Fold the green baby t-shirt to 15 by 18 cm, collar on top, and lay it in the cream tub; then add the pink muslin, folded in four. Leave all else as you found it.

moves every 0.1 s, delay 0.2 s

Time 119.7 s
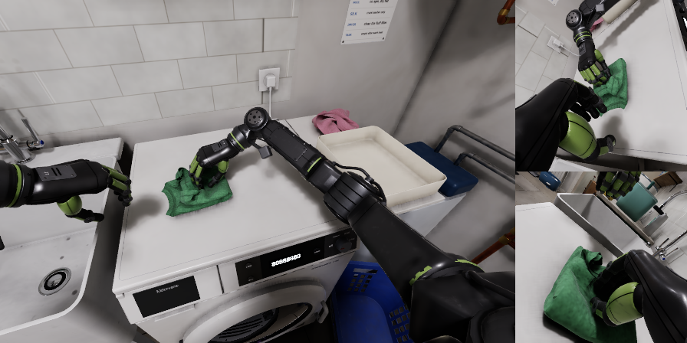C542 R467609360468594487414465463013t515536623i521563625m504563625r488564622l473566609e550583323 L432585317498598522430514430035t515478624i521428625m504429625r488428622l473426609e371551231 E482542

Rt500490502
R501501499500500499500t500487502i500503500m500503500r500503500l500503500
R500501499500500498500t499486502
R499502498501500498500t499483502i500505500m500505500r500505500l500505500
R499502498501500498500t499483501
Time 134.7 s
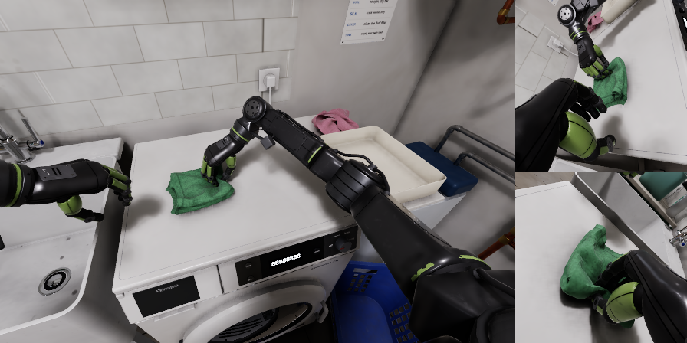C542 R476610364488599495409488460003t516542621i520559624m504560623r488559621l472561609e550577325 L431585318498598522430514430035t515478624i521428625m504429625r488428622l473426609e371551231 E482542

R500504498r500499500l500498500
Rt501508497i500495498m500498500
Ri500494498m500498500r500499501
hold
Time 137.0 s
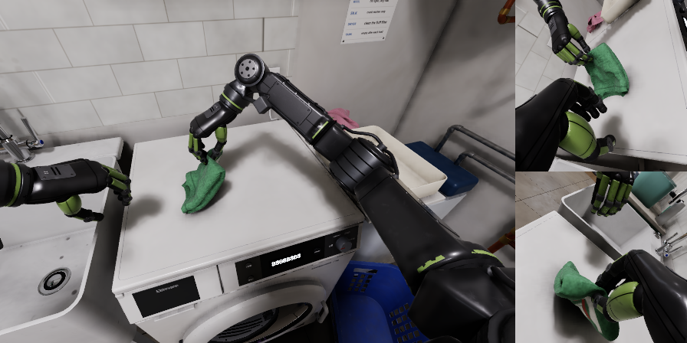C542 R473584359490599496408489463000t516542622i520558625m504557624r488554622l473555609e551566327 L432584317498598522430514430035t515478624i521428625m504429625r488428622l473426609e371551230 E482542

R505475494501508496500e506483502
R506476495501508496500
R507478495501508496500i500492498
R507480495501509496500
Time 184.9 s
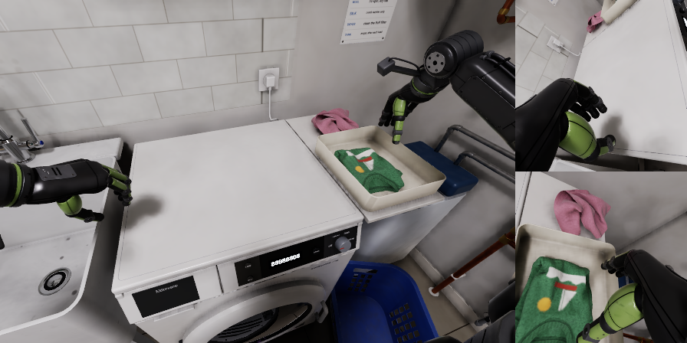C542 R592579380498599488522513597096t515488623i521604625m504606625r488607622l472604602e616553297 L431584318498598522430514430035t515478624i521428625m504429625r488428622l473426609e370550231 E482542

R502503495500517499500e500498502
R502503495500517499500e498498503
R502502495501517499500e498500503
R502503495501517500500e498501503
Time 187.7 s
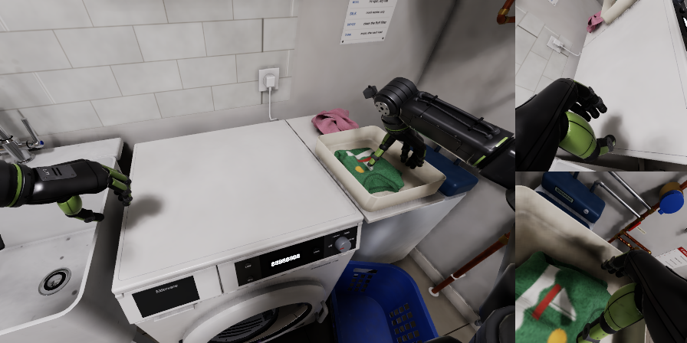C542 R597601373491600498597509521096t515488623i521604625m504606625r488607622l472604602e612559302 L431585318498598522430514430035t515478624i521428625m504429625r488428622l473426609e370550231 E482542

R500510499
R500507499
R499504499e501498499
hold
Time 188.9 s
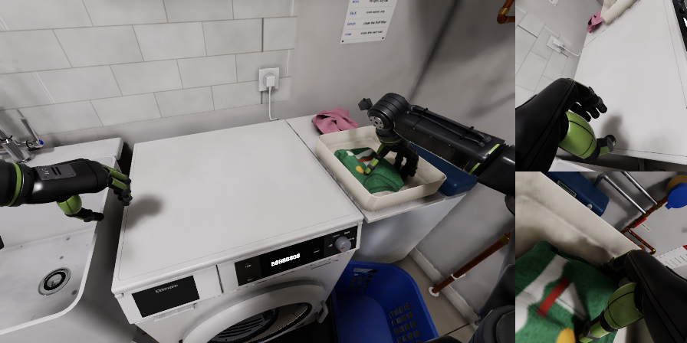C542 R597608373491600498597509521095t515491624i521600626m504603625r488601622l472601604e612560301 L431584318498598522430514430035t515478624i521428625m504429625r488428622l473426609e370550231 E482542

R497499499t500515502m500496501
R498499499t500510500
R498499499t500506500i500498501m500498500r500499500l500502499
R498499498t501504499
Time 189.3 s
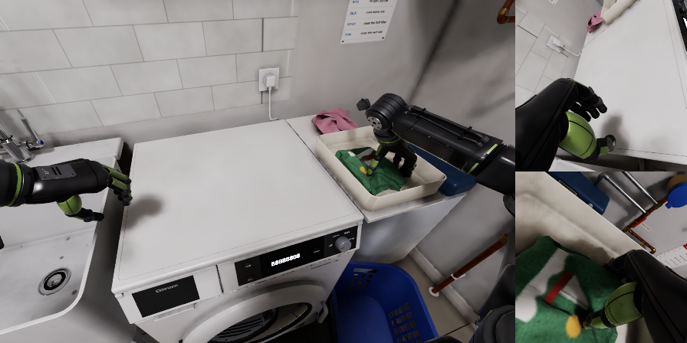C542 R595608373491600498597509521073t515509627i521594627m504600626r488599621l473596606e612560302 L431584318498598522430514430035t515478624i521428625m504429625r488428622l473426609e370550231 E482542

R498499498t501504499i500497500m500498499r500498500l500501500
R498499498m500499500
R497500499t500503499i500499499m500498500r500497500l499500500
R497500499t500504499i500500498m500497500r500496500l500498501
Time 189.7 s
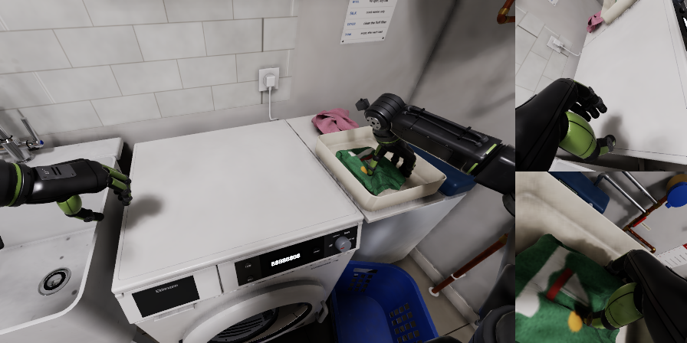C542 R595608373491600498597509521065t515514626i521589628m504597626r488598621l473596606e612560302 L431584318498598522430514430035t515478624i521428625m504429625r488428622l473426609e370550231 E482542

R498499499t500504499i500500498m500496500r500496500l500497501
R498499498t501507498i500496497m500493499r500494500l500495502
R498499499t501507498i500495498m500492499r500492500l500493502
Rt500504499i500495499m500492500r500490500l500491501
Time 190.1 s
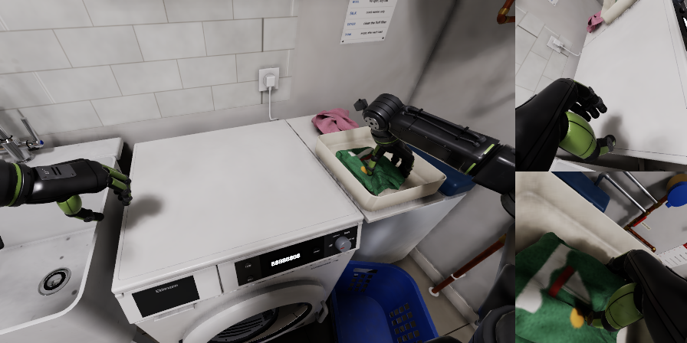C542 R593608373491600498597509521058t515517625i520586627m504594626r488593621l473594607e611560302 L431584318498598522430514430035t515478624i521428625m504429625r488428622l473426609e370550231 E482542

R500499499i500495499m500493500r500489500l500490501
Rm500494500r500491500l500492500
Rt500499500r500494500l500494500
Rm500497500r500496500l500496500
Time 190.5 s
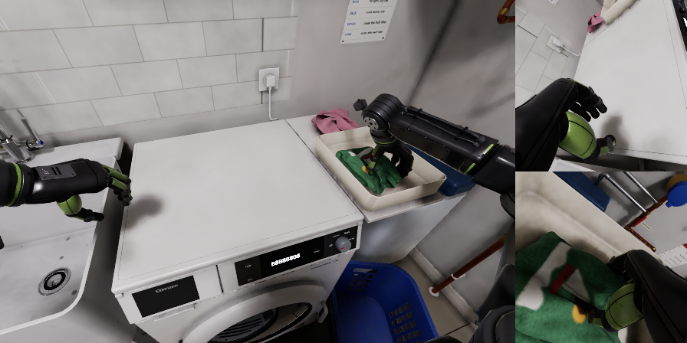C542 R593608372491600498597509521045t515522624i520580625m504584625r488580621l472582609e611560302 L431584318498598522430514430035t515478624i521428625m504429625r488428622l473426609e370550231 E482542

hold
Rt500499500r500498500
Rl500499500
R500499499t499497500i501501500m500501500r500501501l500501500
R501499499t499496500i501500500m500499500r500503500l500504500
R502499499t500484501i500512501m500511501r500516500l500514499
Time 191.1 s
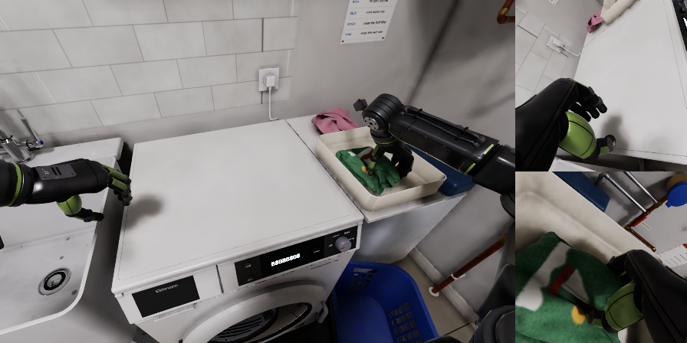C542 R593608372491600498597509521044t516520624i520579625m504580625r488575621l472577609e611560302 L431584318498598522430514430035t515478624i521428625m504429625r488428622l473426609e370550231 E482542

R502499500t500490501i500502501m500504501r500505500
R502498500t500484500i500510500m500510500r500513500l500511498
R502498500t500493499i500502499m500501499r500503500l500501500
R502499499t500486498i500510499m500509499r500511500l500505498
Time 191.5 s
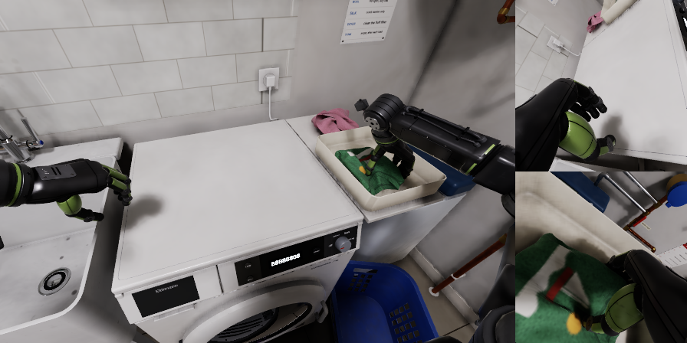C542 R594609373491600498597509520063t515508625i521585626m504586626r488585622l472590608e612560302 L431584318498598522430514430035t515478624i521428625m504429625r488428622l473426609e370550231 E482542

R502499499t500492499i500504500m500504500r500504500l500502499
R502498499t500494500i500508500m500507500r500507499l500506498
R502498500t500501501i500503500m500503500r500502499l500502499
R502498500t500500501i500505500m500505500r500505500l500504498
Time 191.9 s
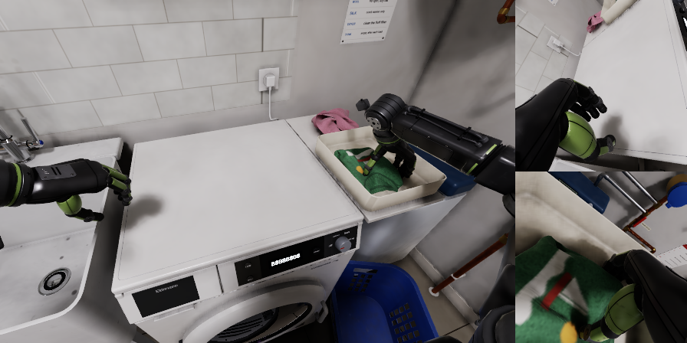C542 R595608373491600498597509521084t515495624i521594625m504594625r488594622l472595607e612560302 L431584318498598522430514430035t515478624i521428625m504429625r488428622l473426609e370550231 E482542

R502499499
R502499499t500498500i500503500m500504500r500504500l500505498
R502499499t500498500i500502500m500503500r500503500l500504498
R502498499t500497500i500503500m500503500r500503500l500504498
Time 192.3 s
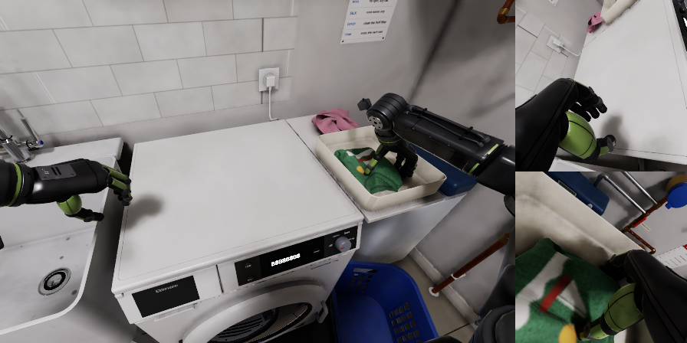C542 R596608373491600498597509521091t515494624i521600625m504599626r488600622l472598606e612560301 L431584318498598522430514430035t515478624i521428625m504429625r488428622l473426609e370550231 E482542

R502498499
R501499500t500498499i500502499m500503499r500503500l500502499
R501499500m500503500
R502499499t500497499i500503499m500503500r500503500l500502499
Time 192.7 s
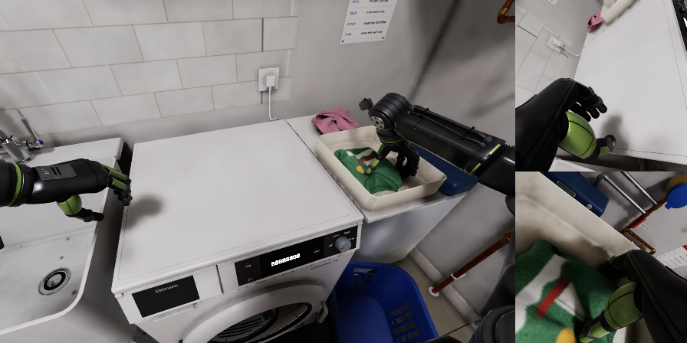C542 R597608373491600498597509520096t515491624i521603625m504602626r488603622l472602604e612560301 L431584318498598522430514430035t515478624i521428625m504429625r488428622l473426609e370550231 E482542

R502498499m500502500
R501498499
hold
hold
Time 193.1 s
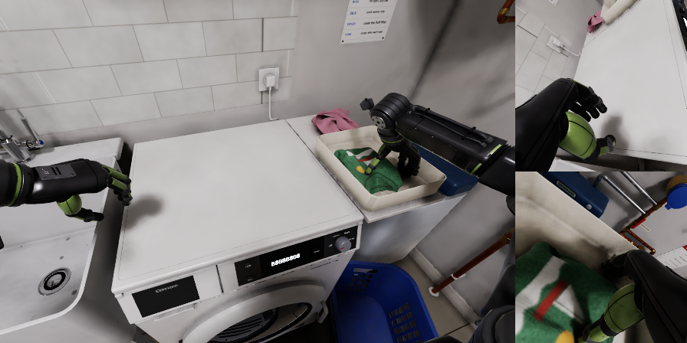C542 R598608373491600498597509521096t515488623i521606624m504606625r487607622l472604602e612560301 L431584318498598522430514430035t515478624i521428625m504429625r488428622l473426609e370550231 E482542

R500499499
R500497499
R500492499
R500487499
R499484499500499500500
R499483499501498500500
R500482499500498500500
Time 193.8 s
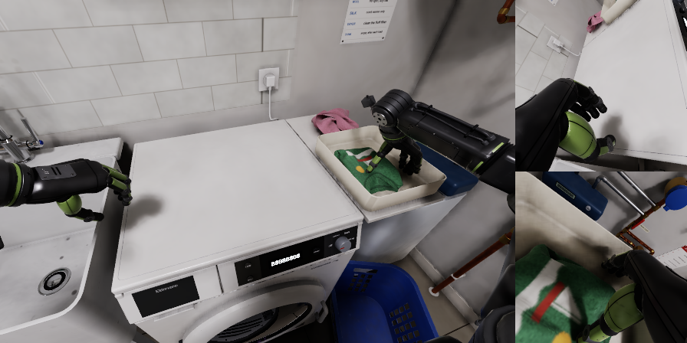C542 R598606373491600498597509521096t515488623i521606624m504606625r487607622l472604602e613559301 L431584318498598522430514430035t515478624i521428625m504429625r488428622l473426609e370550231 E482542

R500483499500498500500
R499484499500497500500
R500486499500497500500
R500488500500496500500
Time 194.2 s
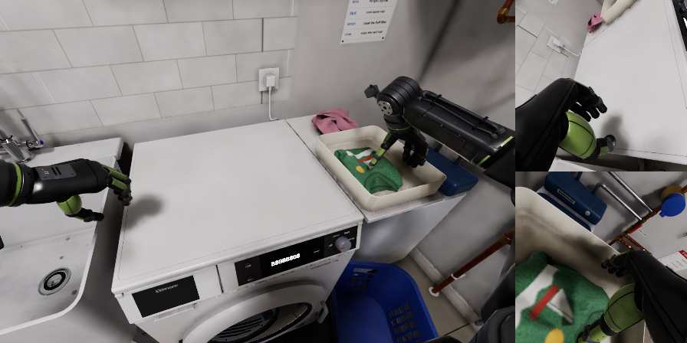C542 R598599373491600498597509524096t515488623i521606624m504606625r487607622l472604602e613558301 L431584318498598522430514430035t515478624i521428625m504429625r488428622l473426609e370550231 E482542

R499490500500495500500
R499490500500494500500
R499490501500492500500
R499490502500490500500
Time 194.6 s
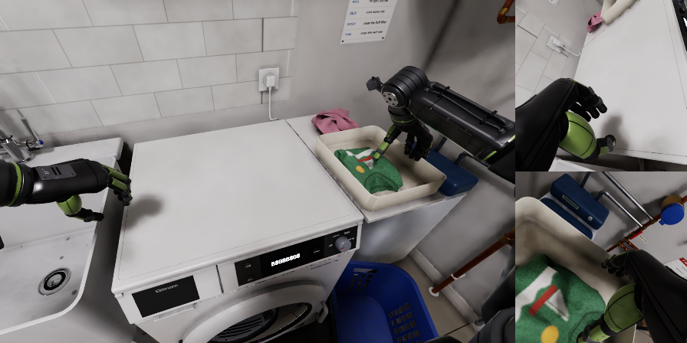C542 R598594374491600497595509529096t515488623i521606624m504606625r487607622l472604602e613557301 L431584318498598522430514430035t515478624i521428625m504429625r488428622l473426609e370550231 E482542

R499491502500489500500
R498491503500488500500
R498490503500487501500
R498490504500486501500
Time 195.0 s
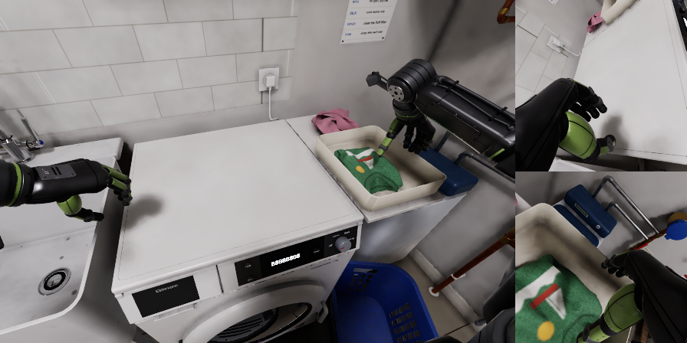C542 R598590375492600495590509543096t515488623i521606624m504606625r487607622l472604602e614556300 L431584318498598522430514430035t515478624i521428625m504429625r488428622l473426609e370550231 E482542

R498491504499485500500
R498491504499484500500
R499491504500484501500
R499492504500483501500e504496496
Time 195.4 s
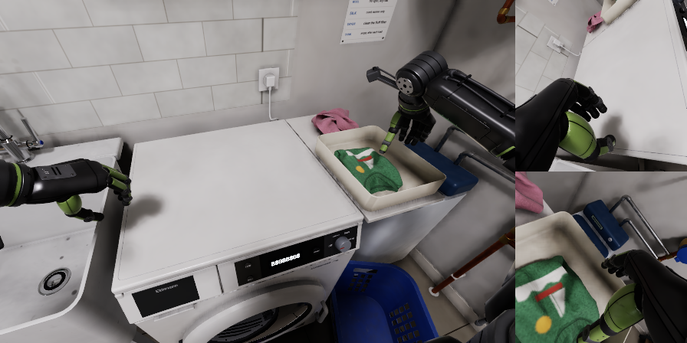C542 R597586377493599493578510561096t515488623i521606624m504606625r487607622l472604602e615555299 L431584318498598522430514430035t515478624i521428625m504429625r488428622l473426609e370550231 E482542

R498492505500483500500e503495497
R497492505500483500500
R497493505500482501500
R498493505499482501500
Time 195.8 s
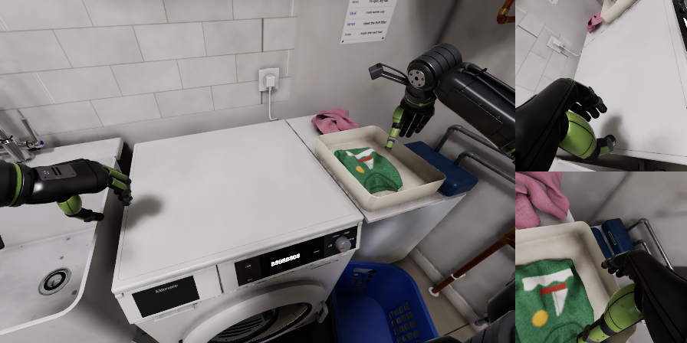C542 R597583379494599490560511579096t515488623i521606624m504606625r487607622l472604602e616553297 L431584318498598522430514430035t515478624i521428625m504429625r488428622l473426609e370550231 E482542

R498493504499483500500
R497493505500483500500
R497493505500483501500
R497494504500483501500
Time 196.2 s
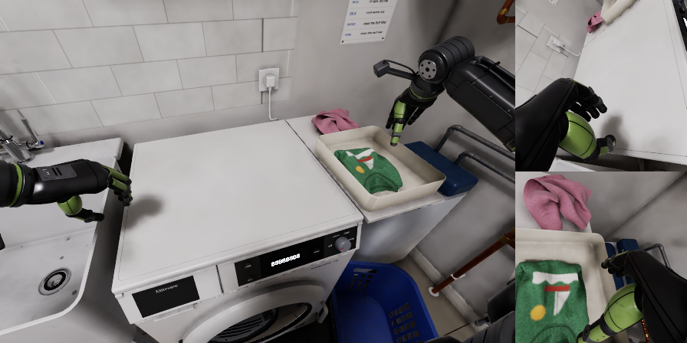C542 R596581382497599488537513592096t515488623i521606624m504606625r487607622l472604602e616553297 L431585318498598522430514430035t515478624i521428625m504429625r488428622l473426609e370550231 E482542

R497494504500484500500
R498495504500485500500
R498495504500486500500
R498496503500487500500
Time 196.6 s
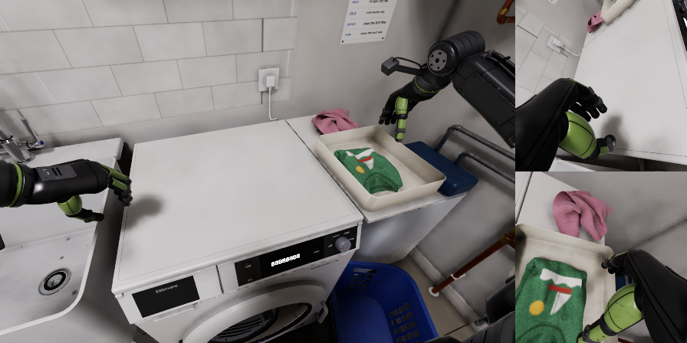C542 R595579384499599487512513598096t515488623i521606624m504606625r487607622l472604602e615553299 L431585318498598522430514430035t515478624i521428625m504429625r488428622l473426609e370550231 E482542

R498496503500488501500
R498496503499489501500
R498496502500490500500
R498497501500491500500
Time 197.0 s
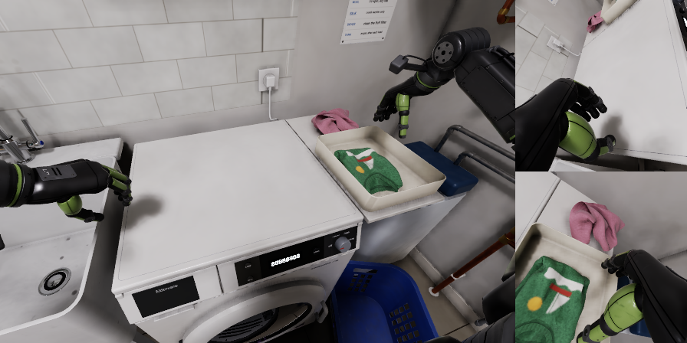C542 R594578386502599487491513599096t515488623i521606624m504606625r487607622l472604602e613553300 L431585318498598522430514430035t515478624i521428625m504429625r488428622l473426609e370550231 E482542

R499498500500494500500
hold
R500499499
hold
